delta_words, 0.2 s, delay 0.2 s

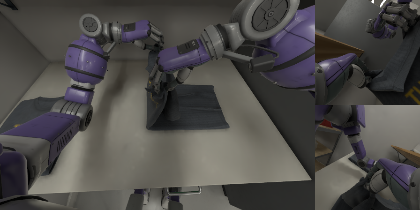R 16 228 198, -27 96 -2, -96 -27 -5, 2, tips 14 41 123, 20 59 126, 4 58 126, -13 51 121. L 2 228 413, 69 68 25, -72 67 17, 0, tips 17 -45 121, 21 -60 125, 4 -58 124, -12 -55 121. Base. Head 9 57. Camera 1275, 0 84 54, 100 0 0

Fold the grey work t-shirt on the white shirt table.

R right 43 down 29 tipaway 1 tipright 5 close 2t505526488i500480492m501490495r500500500 L right 44 down 29 tipaway 2 ccw 2 tipleft 5t502479489i499517493m500507497r500500500 B500500500
